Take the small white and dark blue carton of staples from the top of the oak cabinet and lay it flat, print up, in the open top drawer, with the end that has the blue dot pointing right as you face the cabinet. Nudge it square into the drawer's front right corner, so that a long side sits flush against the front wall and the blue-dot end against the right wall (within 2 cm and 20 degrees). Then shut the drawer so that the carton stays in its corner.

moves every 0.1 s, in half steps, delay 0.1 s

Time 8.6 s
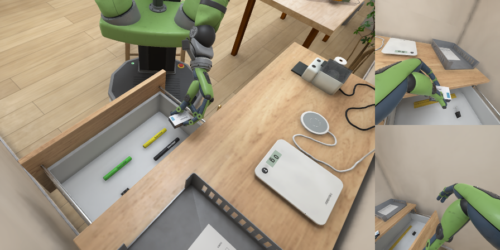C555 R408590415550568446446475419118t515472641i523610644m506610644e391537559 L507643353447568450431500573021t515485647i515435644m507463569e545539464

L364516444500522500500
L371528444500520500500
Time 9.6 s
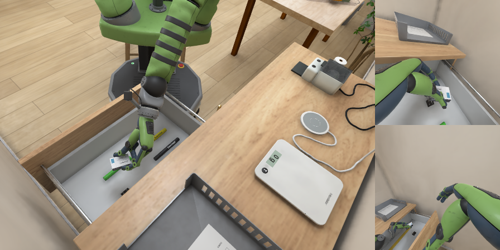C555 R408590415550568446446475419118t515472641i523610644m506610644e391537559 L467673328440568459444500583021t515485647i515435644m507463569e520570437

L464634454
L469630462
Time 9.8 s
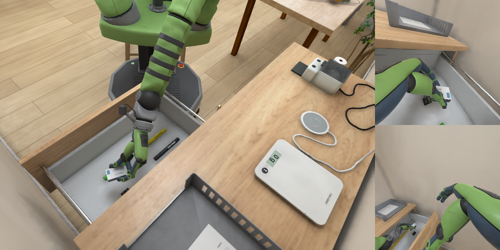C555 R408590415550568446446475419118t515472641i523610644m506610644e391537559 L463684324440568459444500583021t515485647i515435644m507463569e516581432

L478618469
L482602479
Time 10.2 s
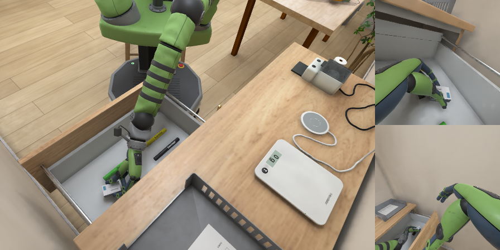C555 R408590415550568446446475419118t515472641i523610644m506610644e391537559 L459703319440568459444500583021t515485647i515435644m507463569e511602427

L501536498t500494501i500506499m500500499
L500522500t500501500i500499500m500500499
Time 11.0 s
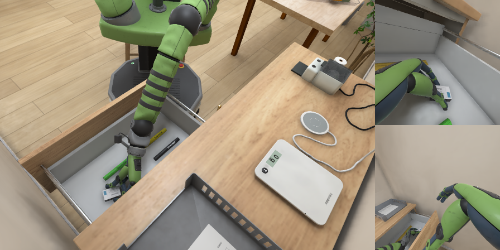C555 R408590415550567446446475419118t515472641i523610644m506610644e391537559 L458710318440568459444500583027t516489647i515431644m507464568e510611426

Lt499501500
Lm501500500
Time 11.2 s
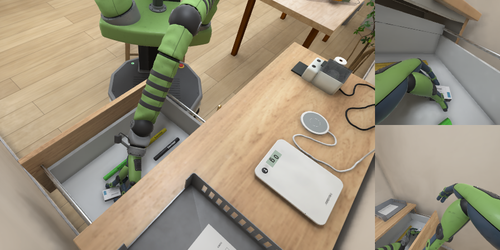C555 R408590415550568446446475419118t515472641i523610644m506610644e391537559 L458710318440568459444500583029t516491646i515429643m506464569e510611426

Li500501500
hold
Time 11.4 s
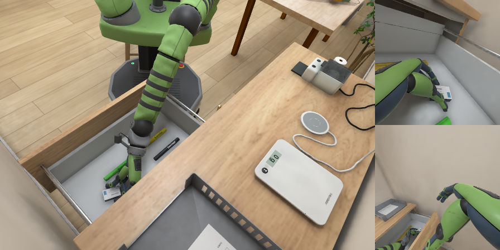C555 R408590415550567446446475419118t515472641i523610644m506610644e391537559 L458710318440568459444500583029t516491647i515429643m507464569e510611426

L502496501t500499500
hold
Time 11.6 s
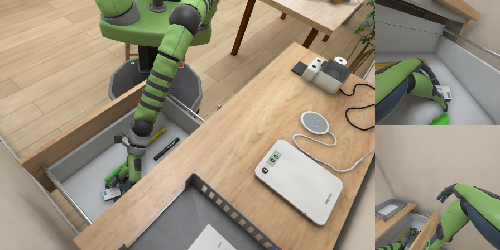C555 R408590415550567446446475419118t515472641i523610644m506610644e391537559 L458710318440568459444500583029t516491647i515430643m507464569e510611426

hold
Li500499501m500501502
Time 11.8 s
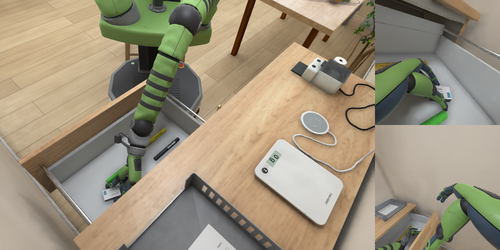C555 R408590415550567446446475419118t515472641i523610644m506610644e391537559 L458710318440568459444500583028t516490647i515430643m507464569e510611426

L501494503t499500500m500502506
L501486503i500499500m500500505
L502476501m500502508
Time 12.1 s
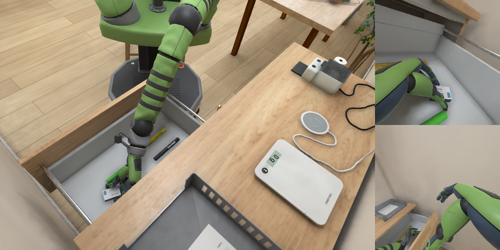C555 R408590415550567446446475419118t515472641i523610644m506610644e391537559 L458710318440568459444500583028t516490647i515429644m507464570e510610426

L503468499499506493500
L503466499499516486500m500501504
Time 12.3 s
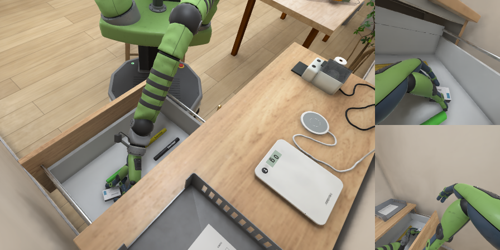C555 R408590415550567446446475419118t515472641i523610644m506610644e391537559 L458709318440568459444500583029t516490647i515429644m507464574e510609426

L505470496500528472500m500500503
L507476495498538462500m500500503
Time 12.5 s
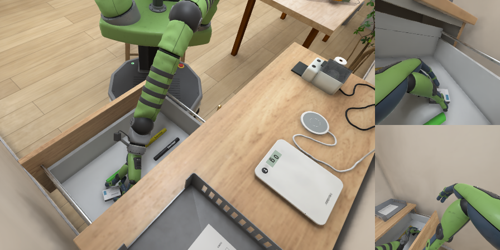C555 R408590415550567446446475419118t515472641i523610644m506610644e391537559 L458706318440570461446502584029t516491647i515429644m507465576e510607427

L507484492498546455500
L507486492498550451500t499498500i500503500m500502504
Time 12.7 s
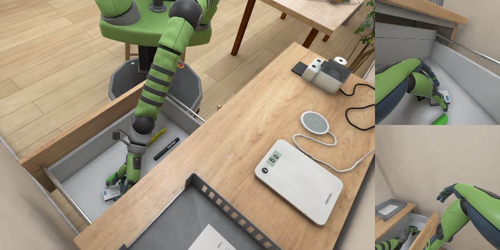C555 R408590415550567446446475419118t515472641i523610644m506610644e391537559 L459705318444575466455507589029t516491647i515429644m507465577e510605427

L505488491497552448500t499497500i500504500
L504490493497552448500i500504500
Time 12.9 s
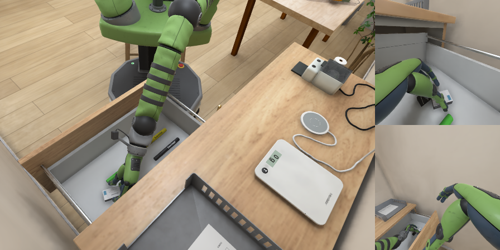C555 R408590415550567446446475419118t515472641i523610644m506610644e391537559 L460704317450582472469513594028t516491647i515429644m507465578e509605427

L506494494497554448500t499496500i500504500
L506496494497552448500
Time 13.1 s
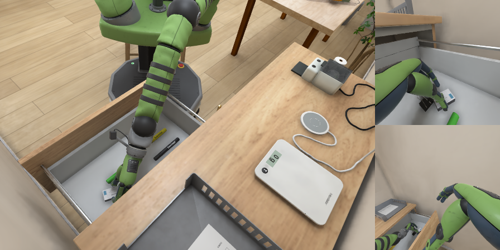C555 R408590415550568446446475419118t515472641i523610644m506610644e391537559 L460704317457587477481516597026t516490647i515432644m506466579e508605428

L506498494497552448500t499496500
L503496495497552448500t499496500
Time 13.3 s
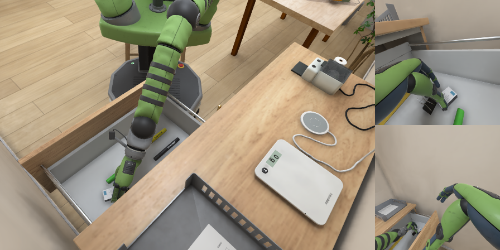C555 R408590415550568446446475419118t515472641i523610644m506610644e391537559 L461704317470594483503518598023t517488647i515435644m506465579e508607427

L502498497499552449500t498496500
L504502497499550453500t498495500
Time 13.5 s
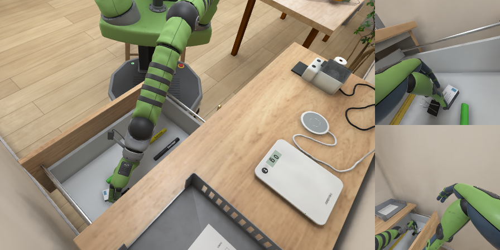C555 R408590415550568446446475419118t515472641i523610644m506610644e391537559 L462704316482597486520518596022t517487647i515435644m506465579e508609427

L501506498497542460500t498497500i500503499m500501500
L500512500498530471500t499500500i499500500m500501501
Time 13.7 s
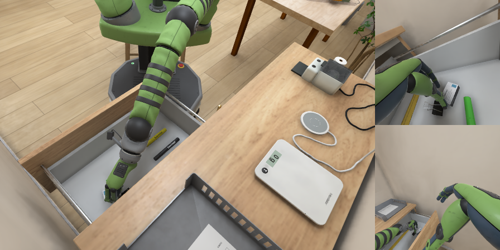C555 R408590415550568446446475419118t515472641i523610644m506610644e391537559 L463704316491599487532515594021t517486647i515435644m506465579e508613427

L497518501t499499500i499500500
L492520502503502499500t499496500i500502500m500501499
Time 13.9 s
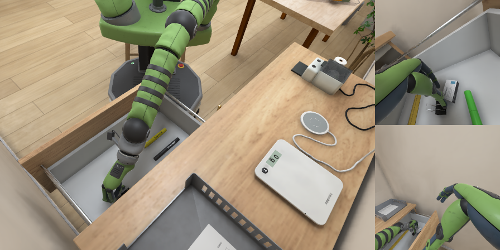C555 R408590415550568446446475419118t515472641i523610644m506610644e391537559 L463705316501599487544511589019t516485647i515437643m506465579e507616427

L483518502507492516500m500501497
L471510502511482529500t498500500i500499501m500501501
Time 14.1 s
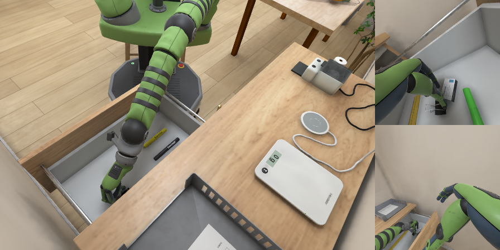C555 R408590415550568446446475419118t515472641i523610644m506610644e391537559 L463707316505599487549509587020t516486647i515436643m506465579e507619427

L460504503514476540500t499498500
L451502505515472547500i500498500
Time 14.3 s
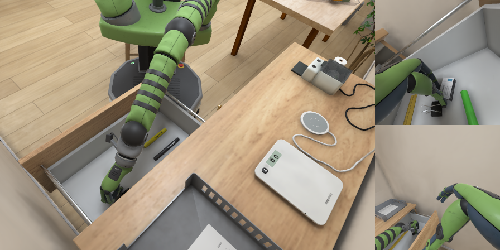C555 R408590415550568446446475419118t515472641i523610644m506610644e391537559 L461708316499599490545510589018t516484647i515438643m506465578e507623427

L449500506516470550500
L448502510516472550500t499498500
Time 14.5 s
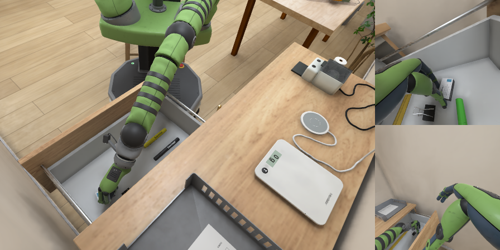C555 R408590415550568446446475419118t515472641i523610644m506610644e391537559 L458709316491599493539510592019t516485647i515436644m506465579e508626427

L445502517515476552500t498499500m501502502
L441504527515480554500t499496500i500503499m501502501
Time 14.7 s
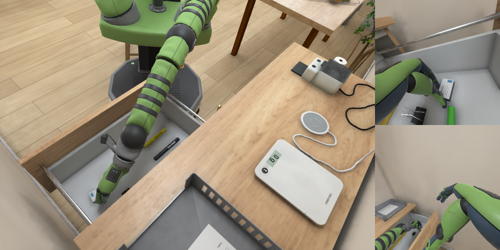C555 R408590415550568446446475419118t515472641i523610644m506610644e391537559 L451709317474597497527511596019t516484647i515436643m506465579e508628427

L438506534514484556500t499492500i501507498m501501498
L435504539514488556500t499490501i501509498m500500496
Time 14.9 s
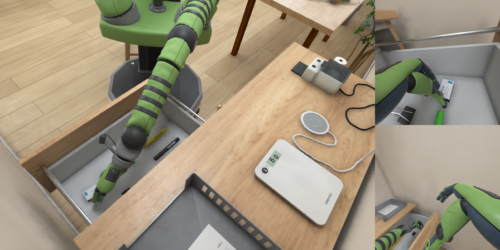C555 R408590415550567446446475419118t515472641i523610644m506610644e391537559 L446709319461592499520510598018t516484647i515436643m506465579e510628426

L435506539514490553500t499493500i501504499m500500496
L438504536512492548500t499497500i500500501m500500496
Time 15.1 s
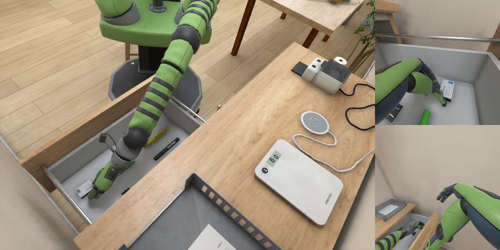C555 R408590415550567446446475419118t515472641i523610644m506610644e391537559 L440710322447585501514508599011t517479647i516442642m507464578e513628425

L445502529509494537500t498500500i499497501m500500496
L455498518506496526500t498506500i499493502m500503505
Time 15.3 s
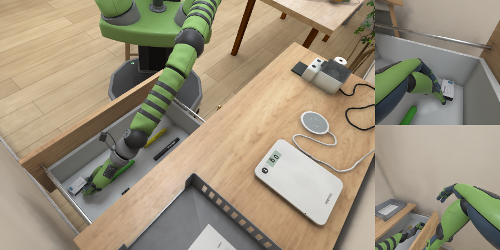C555 R408590415550567446446475419118t515472641i523610644m506610644e391537559 L434710325435576502511506599009t517477647i516443642m506464576e517631425

L465498513503498515500m500503505
L478498506
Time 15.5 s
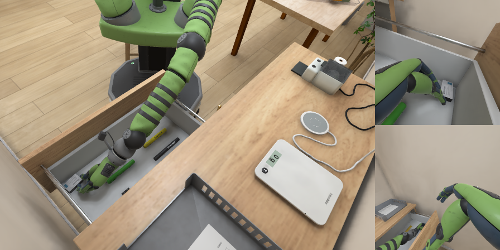C555 R408590415550568446446475419118t515472641i523610644m506610644e391537559 L429710327429570503509505599011t516478647i515440643m506464576e518634425

hold
hold
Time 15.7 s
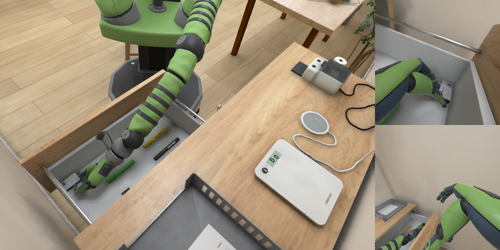C555 R408590415550567446446475419118t515472641i523610644m506610644e391537559 L427710328427568503508505600017t516483647i515436644m506466579e517636425

Lt499499499
L503496502
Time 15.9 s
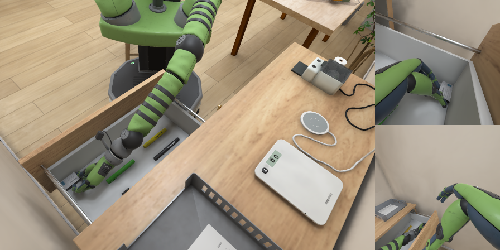C555 R408590415550567446446475419118t515472641i523610644m506610644e391537559 L426710328427568503508505600018t516484647i515436644m506466579e517636425

L511488504500498500500
L523476508500496500500t498499500
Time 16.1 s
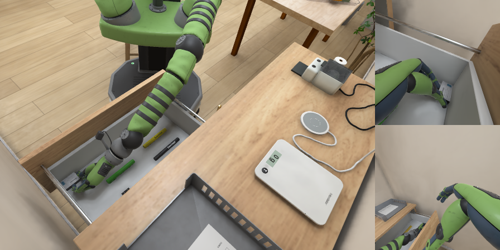C555 R408590415550567446446475419118t515472641i523610644m506610644e391537559 L426710328427568503508505600018t516484647i515436644m506466579e517636425

L536450518502490501500
L546428528504484500500t499500500
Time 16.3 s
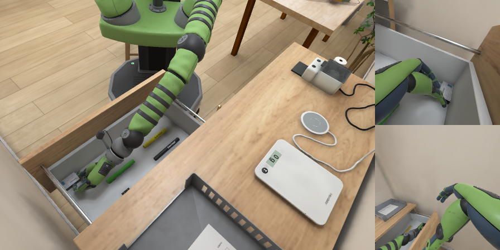C555 R408590415550567446446475419118t515472641i523610644m506610644e391537559 L427708328427568502507505600017t516482647i515436644m506466579e519634424

L555400540504474500500
L558384551506468501500
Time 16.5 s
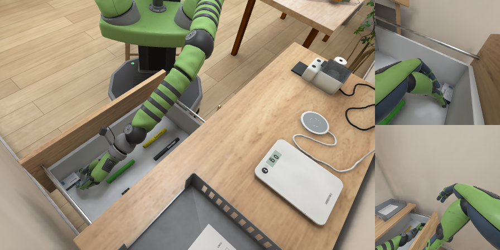C555 R408590415550567446446475419118t515472641i523610644m506610644e391537559 L431704330426568500504504600017t516483647i515436644m506466579e526626422

L559378563506460501500
L559380570506454501500
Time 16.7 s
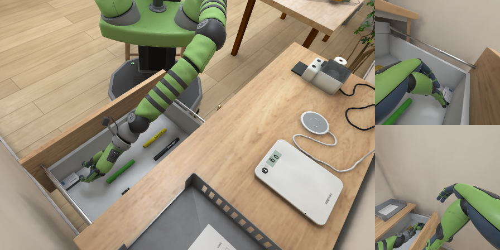C555 R408590415550567446446475419118t515472641i523610644m506610644e391537559 L435695333427568494495503600017t516483647i515436644m506466579e534614422

L554392579505446498500
L550402583504440497500
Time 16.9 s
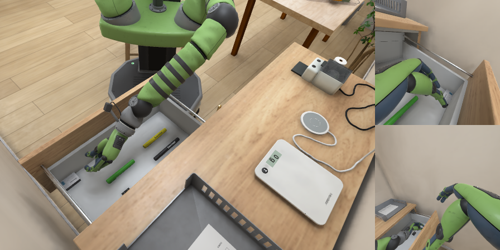C555 R408590415550567446446475419118t515472641i523610644m506610644e391537559 L439687336427567489486502599017t516483647i515436644m506466579e540601423

L544410589503434499500e493382542
L543414591501430498500e481398542
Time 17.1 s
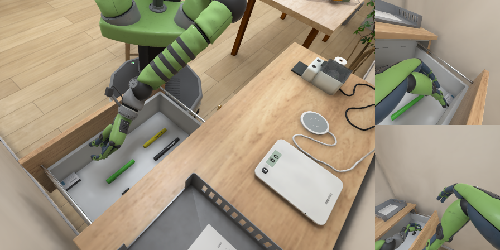C555 R408590415550567446446475419118t515472641i523610644m506610644e391537559 L443678342429567479471500596017t516483647i515436644m506466579e542589426

L542416592501428498500
L540418591501426498500
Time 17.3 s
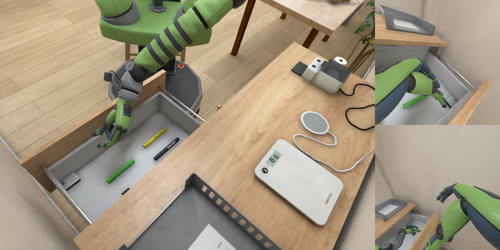C555 R408590415550567446446475419118t515472641i523610644m506610644e391537559 L448670350436567463450500587017t516483647i515436644m506466579e541580430

L533424592501426498500
L522432592501426498500
